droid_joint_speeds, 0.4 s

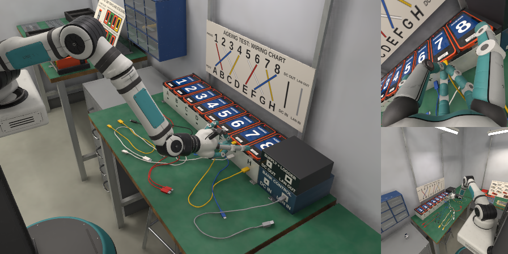R joints 44 63 88 122 52 26, 702 -387 112, 94 2 -33, -33 0 -94, 0, tips 0 -7 144, 89 -29 145, 6 5 145, -6 6 146, -90 -29 145. Torso joints 737. Base. Camera 82 -1174 861, 42 71 -57, 86 -51 -1

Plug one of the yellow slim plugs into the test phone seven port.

[0.00, -0.01, 0.01, -0.01, -0.02, 0.01, 1.00, 0.000, 0.000, 0.000, 0.000, 0.000, 0.000, 0.000, 0.000, 0.000, 0.000, 0.000, 0.000, 0.000, 0.000, 0.000, 0.000, 0.000, 0.000, 0.000]
